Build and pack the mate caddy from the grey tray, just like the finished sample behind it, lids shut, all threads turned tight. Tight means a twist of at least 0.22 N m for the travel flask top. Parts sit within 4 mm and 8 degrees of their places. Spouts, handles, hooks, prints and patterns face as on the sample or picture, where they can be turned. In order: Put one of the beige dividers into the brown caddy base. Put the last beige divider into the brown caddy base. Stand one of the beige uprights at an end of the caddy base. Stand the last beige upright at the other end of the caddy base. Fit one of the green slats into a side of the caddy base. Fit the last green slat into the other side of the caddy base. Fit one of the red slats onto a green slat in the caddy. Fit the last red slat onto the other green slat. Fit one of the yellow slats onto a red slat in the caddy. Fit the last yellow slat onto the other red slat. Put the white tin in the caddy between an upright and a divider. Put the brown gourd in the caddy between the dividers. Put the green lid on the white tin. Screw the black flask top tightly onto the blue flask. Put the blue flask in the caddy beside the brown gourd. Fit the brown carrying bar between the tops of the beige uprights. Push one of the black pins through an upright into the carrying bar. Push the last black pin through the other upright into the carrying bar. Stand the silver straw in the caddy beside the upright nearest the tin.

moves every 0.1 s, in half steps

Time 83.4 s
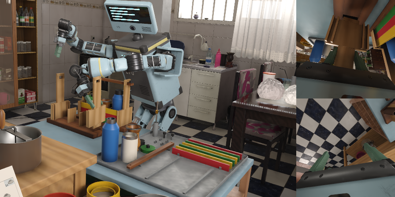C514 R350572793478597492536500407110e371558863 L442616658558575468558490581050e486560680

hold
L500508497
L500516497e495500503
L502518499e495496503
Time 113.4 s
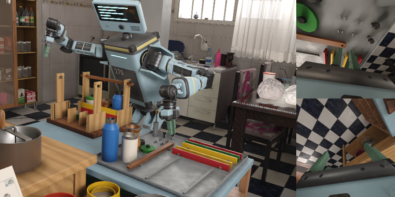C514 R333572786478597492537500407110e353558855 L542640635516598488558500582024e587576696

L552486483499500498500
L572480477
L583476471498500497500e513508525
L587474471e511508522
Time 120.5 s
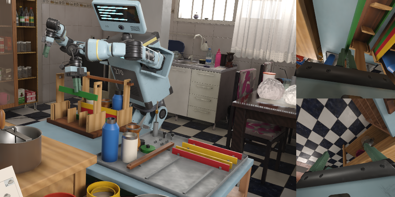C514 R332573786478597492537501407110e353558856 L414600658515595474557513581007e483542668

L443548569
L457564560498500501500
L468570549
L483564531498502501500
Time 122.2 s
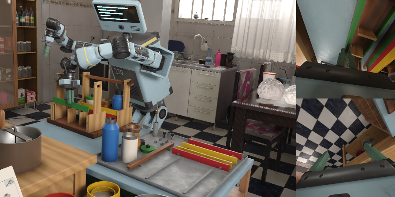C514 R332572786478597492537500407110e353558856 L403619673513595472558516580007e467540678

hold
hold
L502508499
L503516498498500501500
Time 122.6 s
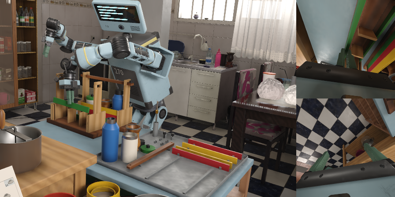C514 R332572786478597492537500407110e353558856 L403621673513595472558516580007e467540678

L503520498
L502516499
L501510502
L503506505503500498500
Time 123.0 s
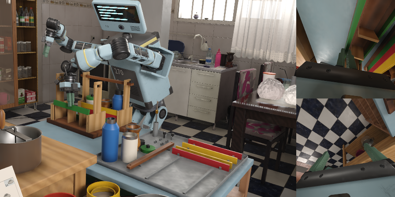C514 R332572786478597492537500407110e353558856 L404623673513595471558517580007e466542678

L502506503513500494500
L500506500520500486500
L499506498518500487500
L496506498511500492500
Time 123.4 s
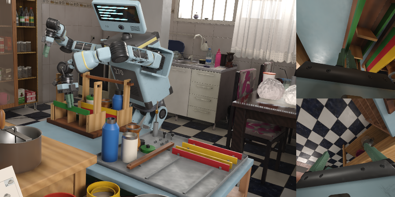C514 R332572786478597492537500407110e353558856 L404625673520596482558503581007e465546678

hold
hold
hold
hold
L502514499
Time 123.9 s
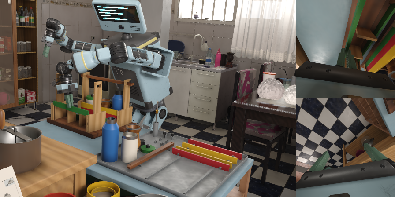C514 R332572786478597492537500407110e353558856 L403625673521596483558501581007e464547678

L500530500e491512504
L500546500
L498554501
L500562500
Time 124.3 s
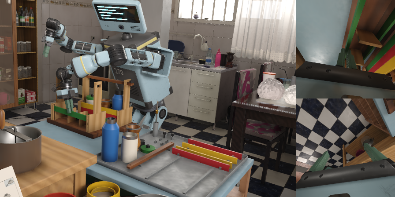C514 R332572786478597492537500407110e353558856 L403634672521596483558501581007e462552679

L500558500
L500548500500500500500
L500536500
L500526500
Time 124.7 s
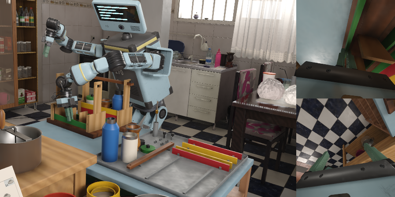C514 R332572786478597492537500407110e353558856 L403645672522596483558501581007e461559680

L500518500
L500510500
hold
L500506500
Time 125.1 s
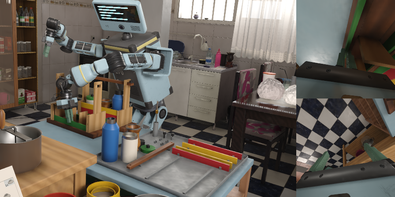C514 R333572786478597492537500407110e353558856 L403646672521596483558502581007e460560680

L500504500e495496503
hold
hold
L500504500500500500512
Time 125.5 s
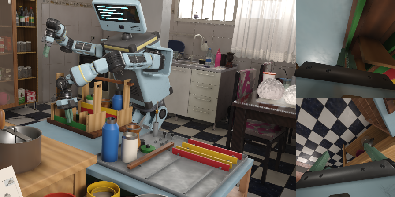C514 R332572786478597492537500407110e353558856 L403646672521596483558501581007e460560680

hold
hold
hold
hold
hold
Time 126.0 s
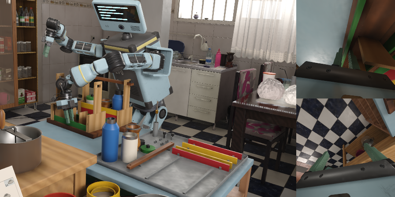C514 R332572786478597492537500407110e353558856 L403647672521596483558501581019e460560680

hold
L497486502500500500505
L492468506
L487452506
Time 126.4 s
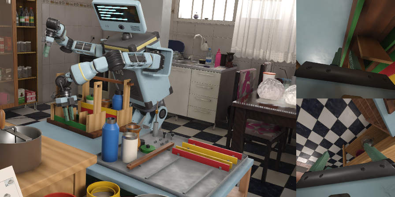C514 R332572786478597492537500407110e353558856 L402642673521596483558501581024e460558680

L486446505
L489446491
L494452470501500502500
L507454441502500503500e520478483
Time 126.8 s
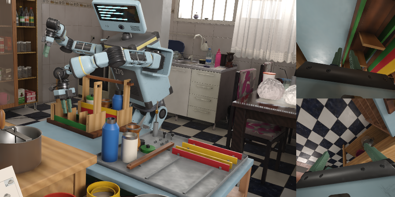C514 R332572786478597492537500407110e353558856 L400631669520597484558501581024e461553680

L521458419e533478477
L540464411502500503500e546480465
L555472415e557484460
L567476421502498503500e568482457
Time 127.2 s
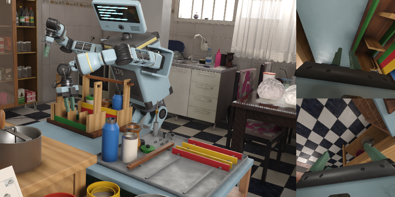C514 R332572786478597492537500407110e353558856 L410623650518597485558501581024e470549673

L574482428e570482461
L580486434501500502500e580488461
L584486439502500503500e589500460
L590488444502500503500
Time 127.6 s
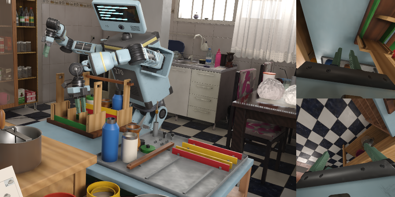C514 R332572786478597492537500407110e353558856 L428620636516598487558501582024e488546664

L595490451502500503500
L595490455
L598492458501500502500
L600494461504500502500
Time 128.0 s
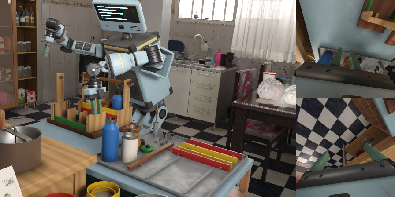C514 R332572786478597492537500407110e353558856 L446618628514598488558502582024e509546659

L601494463
L602496468502500503500
L603496472
L604496474501498502500
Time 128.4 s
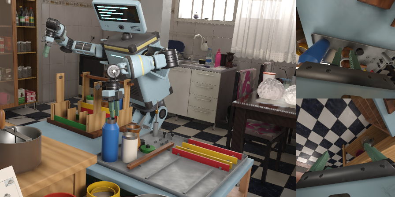C514 R332572786478597492537500407110e353558856 L471617620511599490558502582024e530549659

L603498476504498502500
L605500480
L605500482501500502500
L606500484501500502500
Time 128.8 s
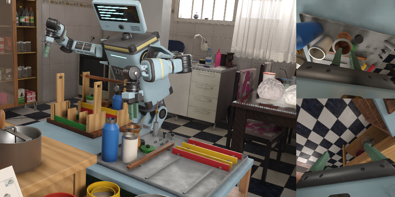C514 R332572786478597492537500407110e353558856 L494617616509599492558501582024e550554664

L607502486502500503500
L608504490
L607504493501500502500
L607506496504500502500
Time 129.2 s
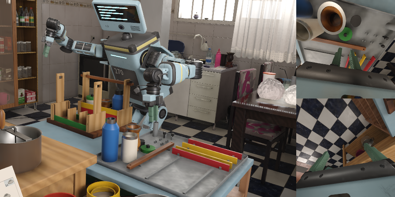C514 R332572786478597492537500407110e353558856 L518618614506600493558502582024e566561672

L607506496
L608508497501498502500e547538543
L608508500501498502500e543540543
L606512504504500502500e536536541
